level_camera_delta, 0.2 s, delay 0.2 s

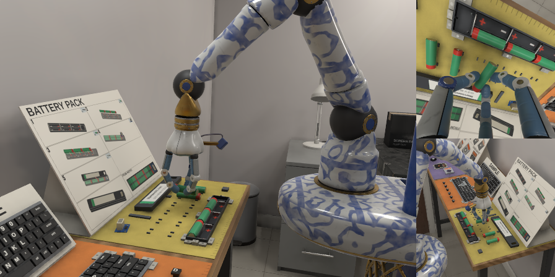R -51 321 860, -3 100 -2, -39 -3 -92, 21, tips 0 -21 147, 15 10 146, -14 9 146. Camera 378, 1 22 98, 100 -3 0

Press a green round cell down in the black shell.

R528494429496584517485t500507497i500495499m500496499
